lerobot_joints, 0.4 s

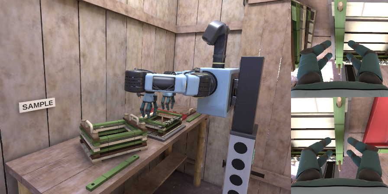R joints 92 44 -91 120 -89 89 -13, 389 -116 128, 0 0 -100, 0 -100 0, 37, tips 19 -27 131, 19 27 131, -19 27 131, -19 -27 131. L joints 93 45 -93 120 -89 88 -15, 393 124 127, 0 0 -100, 0 -100 0, 38, tips 19 27 131, 19 -27 131, -19 -27 131, -19 27 131. Torso joints 639. Base. Camera -173 1026 437, 54 -82 -19, -83 -56 4
{"right_j1.pos": 91.7, "right_j2.pos": 43.7, "right_j3.pos": -91.3, "right_j4.pos": 120.3, "right_j5.pos": -89.1, "right_j6.pos": 89.3, "right_j7.pos": -13.2, "right_grip.pos": 34, "right_thumb_x.pos": 19.0, "right_thumb_y.pos": -27.0, "right_thumb_z.pos": 130.5, "right_index_x.pos": 18.6, "right_index_y.pos": 26.7, "right_index_z.pos": 130.8, "right_middle_x.pos": -18.6, "right_middle_y.pos": 27.2, "right_middle_z.pos": 131.1, "right_ring_x.pos": -18.6, "right_ring_y.pos": -27.0, "right_ring_z.pos": 130.9, "left_j1.pos": 93.1, "left_j2.pos": 45.1, "left_j3.pos": -92.9, "left_j4.pos": 120.2, "left_j5.pos": -88.7, "left_j6.pos": 88.4, "left_j7.pos": -15.2, "left_grip.pos": 34, "left_thumb_x.pos": 18.9, "left_thumb_y.pos": 27.4, "left_thumb_z.pos": 131.0, "left_index_x.pos": 18.6, "left_index_y.pos": -27.2, "left_index_z.pos": 131.1, "left_middle_x.pos": -18.6, "left_middle_y.pos": -27.3, "left_middle_z.pos": 131.2, "left_ring_x.pos": -18.6, "left_ring_y.pos": 27.1, "left_ring_z.pos": 131.2, "t1.pos": 638.9, "forward.pos": 0.0, "left.pos": 0.0, "turn_left.pos": 0.0}

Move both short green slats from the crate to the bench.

{"right_j1.pos": 88.3, "right_j2.pos": 43.5, "right_j3.pos": -94.0, "right_j4.pos": 120.0, "right_j5.pos": -93.8, "right_j6.pos": 86.2, "right_j7.pos": -13.0, "right_grip.pos": 27, "right_thumb_x.pos": 19.0, "right_thumb_y.pos": -23.0, "right_thumb_z.pos": 130.5, "right_index_x.pos": 18.6, "right_index_y.pos": 22.7, "right_index_z.pos": 130.8, "right_middle_x.pos": -18.6, "right_middle_y.pos": 22.2, "right_middle_z.pos": 131.1, "right_ring_x.pos": -18.6, "right_ring_y.pos": -22.0, "right_ring_z.pos": 130.9, "left_j1.pos": 89.7, "left_j2.pos": 44.7, "left_j3.pos": -95.5, "left_j4.pos": 119.9, "left_j5.pos": -93.3, "left_j6.pos": 85.3, "left_j7.pos": -14.8, "left_grip.pos": 26, "left_thumb_x.pos": 18.9, "left_thumb_y.pos": 22.4, "left_thumb_z.pos": 131.0, "left_index_x.pos": 18.6, "left_index_y.pos": -22.2, "left_index_z.pos": 131.1, "left_middle_x.pos": -18.6, "left_middle_y.pos": -22.3, "left_middle_z.pos": 131.2, "left_ring_x.pos": -18.6, "left_ring_y.pos": 22.1, "left_ring_z.pos": 131.2, "t1.pos": 638.9, "forward.pos": 0.0, "left.pos": 0.0, "turn_left.pos": 0.0}
